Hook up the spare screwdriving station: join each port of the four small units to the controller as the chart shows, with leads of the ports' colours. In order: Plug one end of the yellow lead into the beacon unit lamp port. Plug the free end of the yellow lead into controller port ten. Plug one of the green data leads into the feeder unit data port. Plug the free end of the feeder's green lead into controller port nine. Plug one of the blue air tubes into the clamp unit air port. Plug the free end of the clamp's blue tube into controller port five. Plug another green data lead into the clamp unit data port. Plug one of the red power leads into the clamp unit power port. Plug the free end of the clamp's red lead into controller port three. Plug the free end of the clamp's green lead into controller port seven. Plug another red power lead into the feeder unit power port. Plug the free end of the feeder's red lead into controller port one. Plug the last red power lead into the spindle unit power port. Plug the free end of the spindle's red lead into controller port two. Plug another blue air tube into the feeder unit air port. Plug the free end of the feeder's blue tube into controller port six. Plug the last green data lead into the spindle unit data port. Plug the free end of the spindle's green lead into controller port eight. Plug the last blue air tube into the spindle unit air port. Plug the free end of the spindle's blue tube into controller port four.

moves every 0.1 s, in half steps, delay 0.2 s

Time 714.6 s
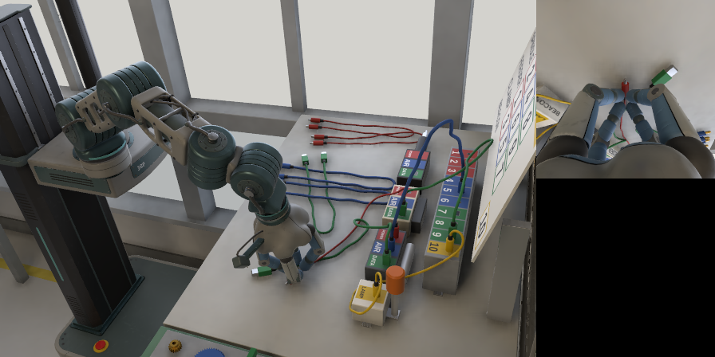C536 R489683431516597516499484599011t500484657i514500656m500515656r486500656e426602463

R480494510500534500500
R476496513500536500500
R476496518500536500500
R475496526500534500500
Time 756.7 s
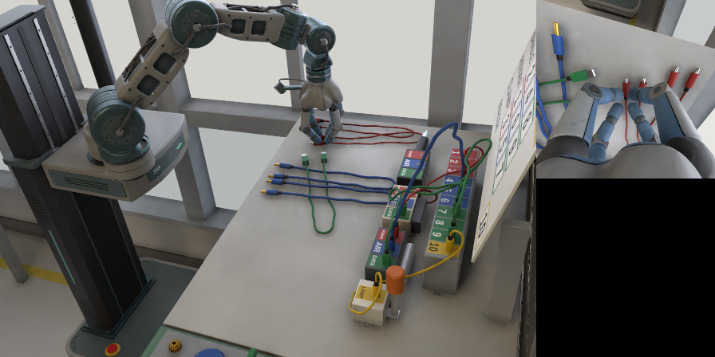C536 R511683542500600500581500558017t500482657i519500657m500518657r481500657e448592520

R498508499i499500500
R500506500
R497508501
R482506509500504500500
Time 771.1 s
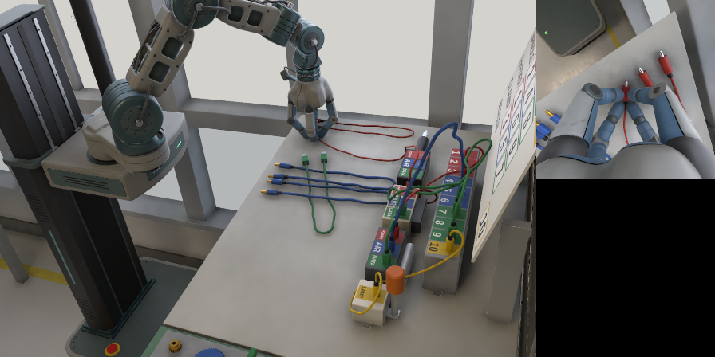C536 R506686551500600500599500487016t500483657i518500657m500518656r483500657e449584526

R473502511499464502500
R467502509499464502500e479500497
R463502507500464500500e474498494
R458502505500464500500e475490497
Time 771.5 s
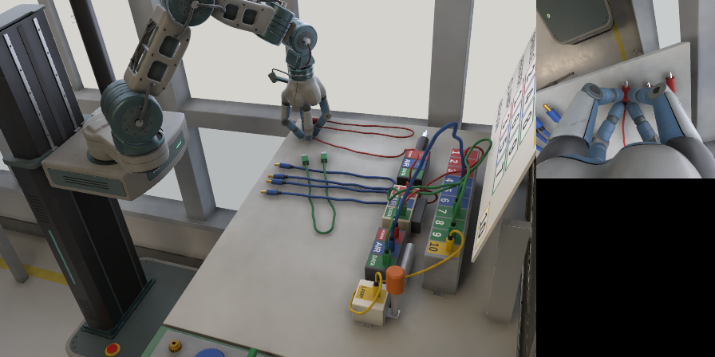C536 R501686554500600500599500511016t500483657i517500657m500518656r484500657e447583527

R454502509500470500500
R452502513500476500500
R462504511497486496500
R477504507495494491500
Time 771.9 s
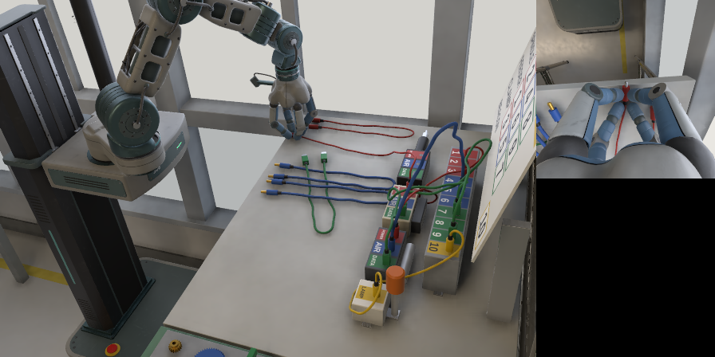C536 R492686556501600500594499533016t500483657i517500657m500518656r484500657e441581526

R487504505492498483500
R489504504490498475500
R489506504487500472500
R492504503486500469500
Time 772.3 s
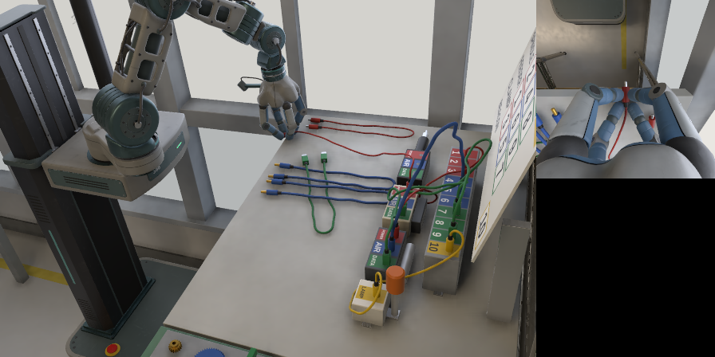C536 R488687557510599496592492538016t500482657i518500657m500518656r483500657e435579527

R494504504487500467500
R495506502487500467500
R495506502487500467500
R495506502488500470500
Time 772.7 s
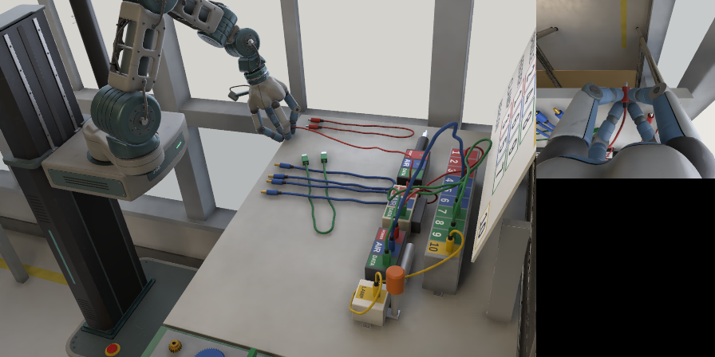C536 R487688557533594487588475540017t500482657i518500657m500518656r483500657e428577531

R497504501490500475500
R499504502492500483500
R500502500495500491500
hold
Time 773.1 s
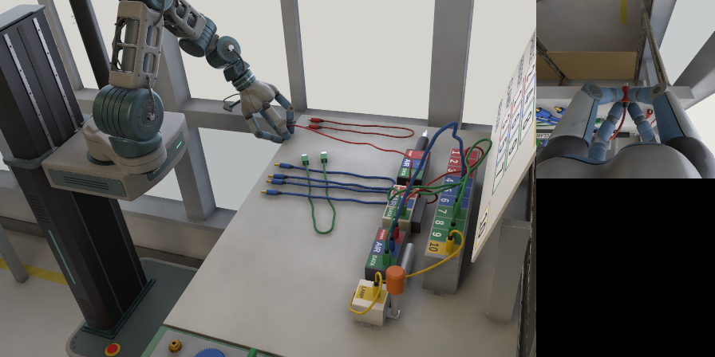C536 R486688558550584480582461543017t500482657i518500657m500518656r483500657e425579539

hold
hold
R500498500t500508496i488499494m500490496r510500495
R500496500502500501500t500516492i477500487m500479489r521500488
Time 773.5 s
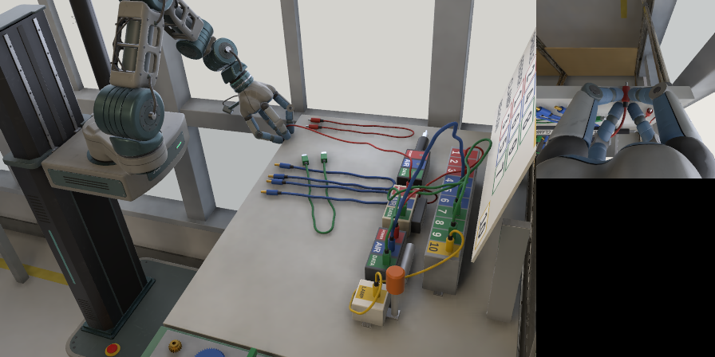C536 R486688558552582478581460543017t500482657i519500657m500518656r483500657e424579541

R501494498501500503500i477500486m500479488r520500487
R500492500t500515492i476499486m500483490r517500490
R500486500501500503500t500516491m500482489r518500488
R500478500502500505500i475500485m500482488r519500488
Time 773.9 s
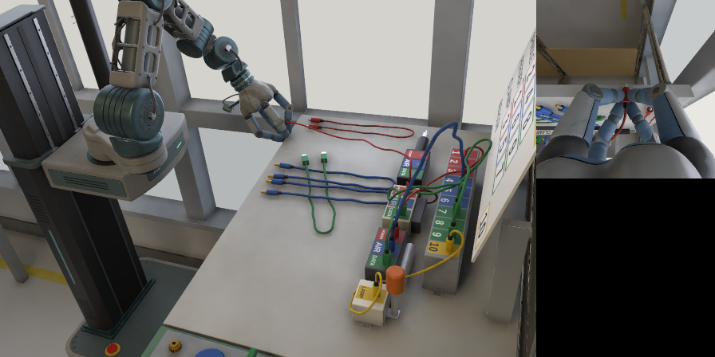C536 R486687557551583479581461543008t500484656i517500656m500511654r489500654e424579540

R504468497503500508500t500517491i474500484m500481488r520500487
R511462496t500518490i473500483m500480487r521500486
R527460490500500500500
R538462485498500495500
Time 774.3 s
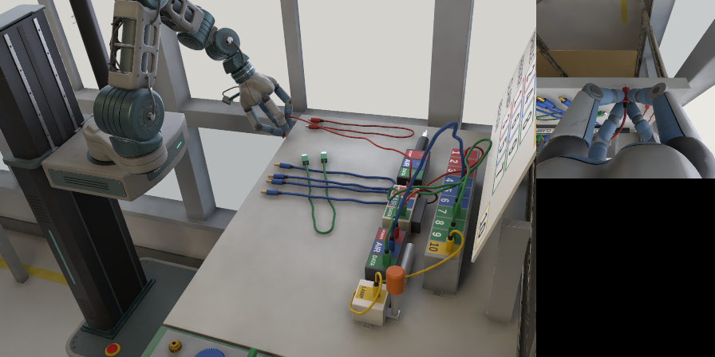C536 R487682557548585480583463542008t500484656i517500656m500511653r489500654e423576536

R538468485497500492500
R530476488497500492500
R519486493
hold
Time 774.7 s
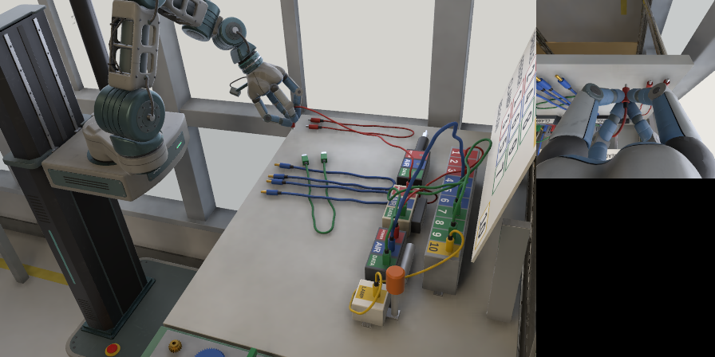C536 R494674554551583479581461543007t500484656i517500656m500511653r490500654e423574532

hold
hold
R509480495
R524458487
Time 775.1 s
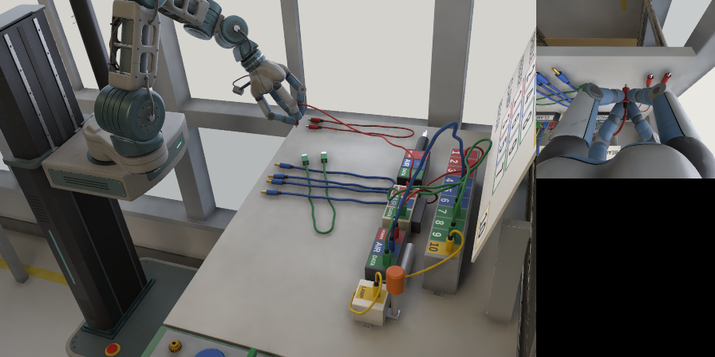C536 R496673554552583479581460543007t500484656i517500656m500511653r490500654e424574531

R544444472
R562444458499500497500
R574456442t500519489i471500481m500478485r523500485
R579470431497502496500t500521487i468500478m500475482r526500481
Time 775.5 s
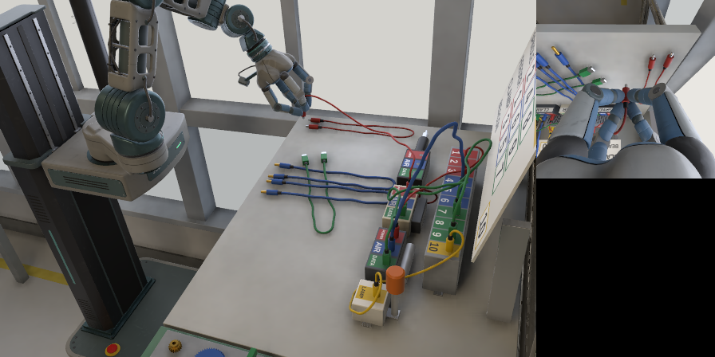C536 R502664550552583479581460543007t500484656i517500656m500511653r490500654e423573528

R580478425t500524485i464500474m500472479r529500478
R580482425499500497500t500525484i463500472m500470477r530500476
R581482423499500497500
R581480423497500496500e534522479
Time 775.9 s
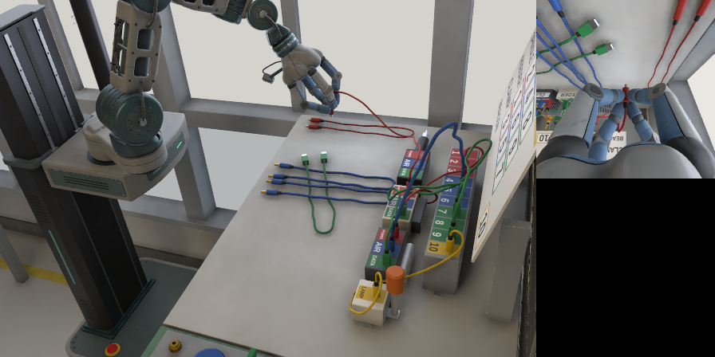C536 R519658535553582477581460543007t500485656i516500656m500510653r490500654e428573523

R581480426e539524479
R580482425
R582484428500500496500
R582484428498500495500
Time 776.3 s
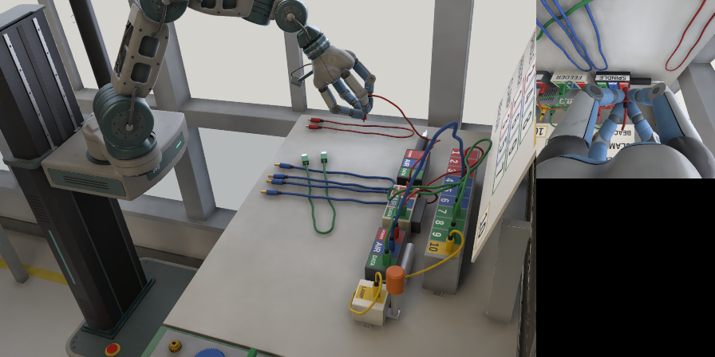C536 R536654518554581476580459544006t500485656i516500656m500510653r490500653e436577519

R582486430
R584490435
R581496445499498497500
R578500453
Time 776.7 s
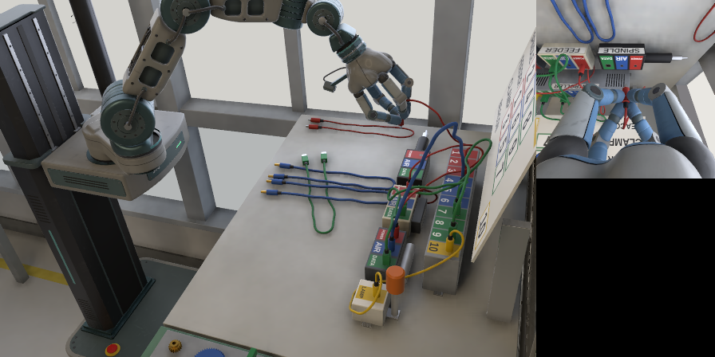C536 R554651503555580476580459544006t500485656i516500656m500510653r490500653e448582515

R581506461499500497500
R582512466
R569520475
R553522481
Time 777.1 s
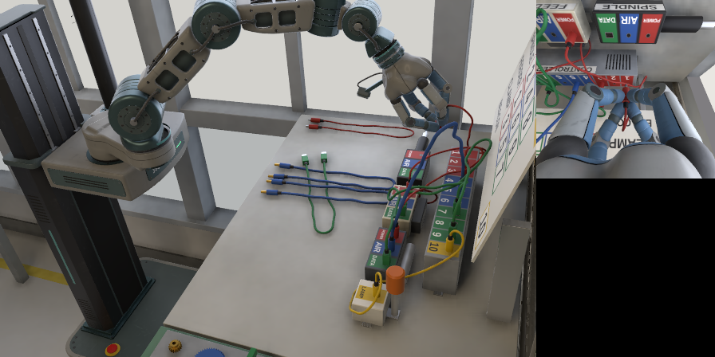C536 R571651492555580475579458544006t500485656i516500656m500510653r490500653e462591513

R536526488
R525528494
R512520497t500523485i466500475m500474480r527500479
Rt500518490i473500483m500480487r520500487
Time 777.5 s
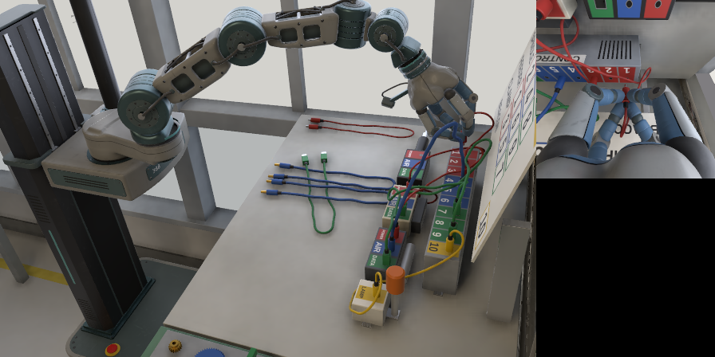C536 R582656488556579475579458545006t500485656i516500656m500510653r490500653e474602514

R502500501t500517490m500481487
hold
hold
R504506500501500503500
R510512498504500506500
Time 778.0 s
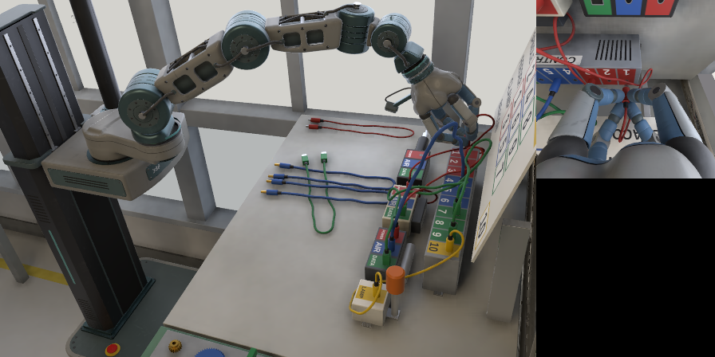C536 R583658488556579475579458544007t500484656i516500656m500510653r490500653e475604514

R508516497
R503512499
R501506498
R504504500
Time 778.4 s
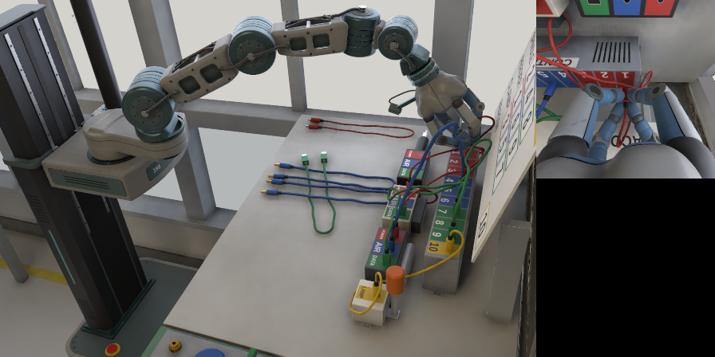C536 R584660488554581477580460544007t500484656i516500656m500510653r490500653e478607514

R505504498
R505504498t500520488i469500479m500477484r524500483
R505510498t500523486i466500476m500474481r527500480
R503512499t500525484i463500472m500471477r530500476
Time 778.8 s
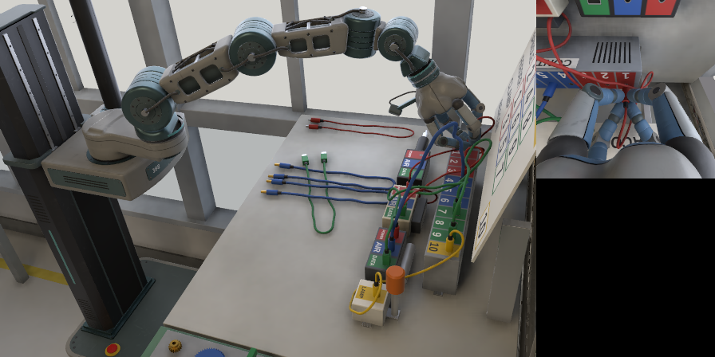C536 R584661487554581477580459544007t500484656i516500656m500510653r490500653e479608514

R501512498
R503510499
R503510499r529500477
hold
